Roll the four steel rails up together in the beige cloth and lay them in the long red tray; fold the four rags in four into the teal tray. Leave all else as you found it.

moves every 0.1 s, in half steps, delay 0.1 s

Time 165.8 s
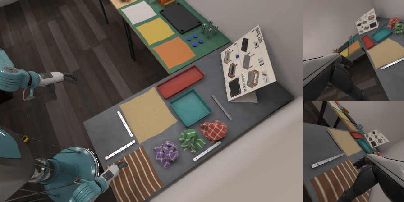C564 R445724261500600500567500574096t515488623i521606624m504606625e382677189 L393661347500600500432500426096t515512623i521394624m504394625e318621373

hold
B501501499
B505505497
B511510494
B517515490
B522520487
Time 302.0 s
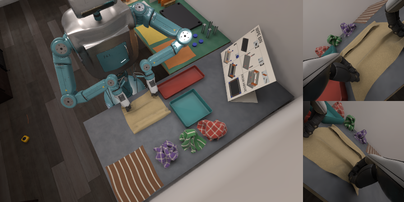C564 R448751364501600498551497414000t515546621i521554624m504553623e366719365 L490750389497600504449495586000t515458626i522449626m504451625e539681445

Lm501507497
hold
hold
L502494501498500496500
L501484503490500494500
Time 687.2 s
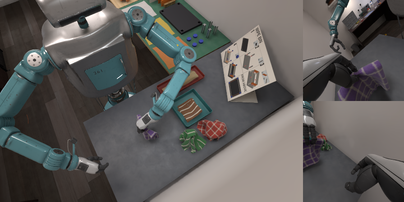C564 R431714274531590529581491442017t515525624i515569625m507543575e334653304 L481712317496600497583505556000t517457622i523443625m504447624e535666394

hold
hold
hold
hold
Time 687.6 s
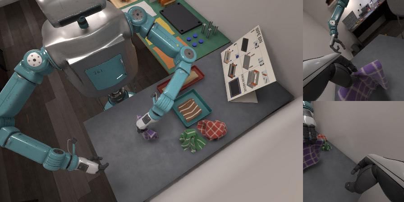C564 R431714274531590529581491442017t515525624i515569625m507543575e334653304 L481712317496600497583505556000t517457622i523443625m504447624e535666394

hold
hold
hold
hold
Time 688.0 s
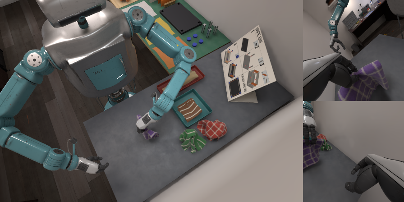C564 R431714274531590529581491442017t515525624i515569625m507543575e334653304 L481712317496600497583505556000t517457622i523443625m504447624e535666394

hold
hold
hold
hold
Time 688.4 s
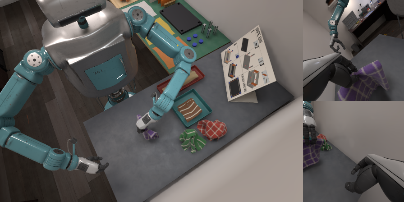C564 R431714274531590529581491442017t515525624i515569625m507543575e334653304 L481712317496600497583505556000t517457622i523443625m504447624e535666394

hold
hold
hold
hold
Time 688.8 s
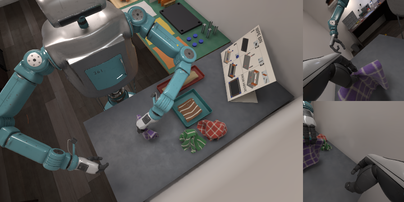C564 R431714274531590529581491442017t515525624i515569625m507543575e334653304 L481712317496600497583505556000t517457622i523443625m504447624e535666394

hold
hold
hold
L521492520504484498500
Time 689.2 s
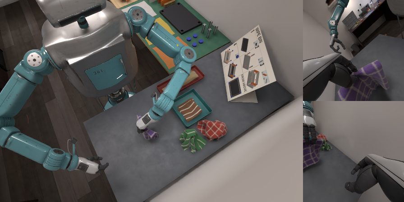C564 R431714274531590529581491442017t515525624i515569625m507543575e334653304 L481712317496600497583505556000t517457622i523443625m504447624e535666394

L540484542506470494500
L550480552507464493500
L551480551509464494500
L550480548509464494500
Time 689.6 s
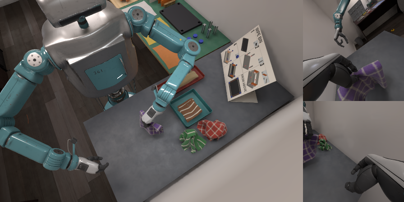C564 R431713274531590529581491442017t515525624i515569625m507543575e334653304 L491708327501600502566498575000t516457622i523444625m504447624e542662406

L549480550509464494500
L548482551509466494500
L548486551510466495500
L547490553512464496500e515474552
